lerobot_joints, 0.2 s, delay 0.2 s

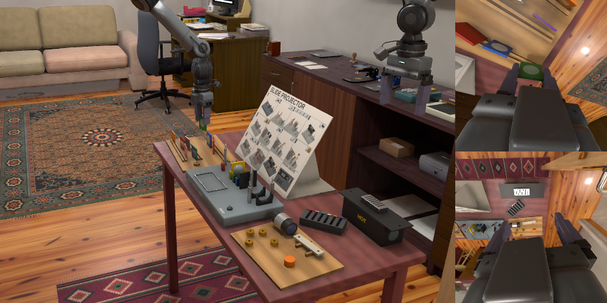R joints 69 73 -89 93 -71 -7 109, 417 -487 386, 0 0 -100, 0 -100 0, 94. L joints 27 47 -73 65 -42 -20 -85, 350 397 100, 0 0 -100, -4 100 0, 49. Torso joints 728. Base. Camera -540 -1175 718, 50 77 -39, 84 -54 1
{"right_j1.pos": 69.3, "right_j2.pos": 73.3, "right_j3.pos": -89.0, "right_j4.pos": 93.0, "right_j5.pos": -71.4, "right_j6.pos": -6.8, "right_j7.pos": 108.6, "right_grip.pos": 100, "left_j1.pos": 26.9, "left_j2.pos": 47.3, "left_j3.pos": -72.6, "left_j4.pos": 65.3, "left_j5.pos": -41.8, "left_j6.pos": -20.2, "left_j7.pos": -85.5, "left_grip.pos": 52, "t1.pos": 727.8, "forward.pos": 0.0, "left.pos": 0.0, "turn_left.pos": 0.0}

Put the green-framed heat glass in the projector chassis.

{"right_j1.pos": 69.3, "right_j2.pos": 73.3, "right_j3.pos": -89.0, "right_j4.pos": 93.0, "right_j5.pos": -71.4, "right_j6.pos": -6.8, "right_j7.pos": 108.6, "right_grip.pos": 100, "left_j1.pos": 24.2, "left_j2.pos": 51.3, "left_j3.pos": -66.9, "left_j4.pos": 86.0, "left_j5.pos": -50.9, "left_j6.pos": -32.5, "left_j7.pos": -60.1, "left_grip.pos": 48, "t1.pos": 727.7, "forward.pos": 0.0, "left.pos": -0.1, "turn_left.pos": 0.0}
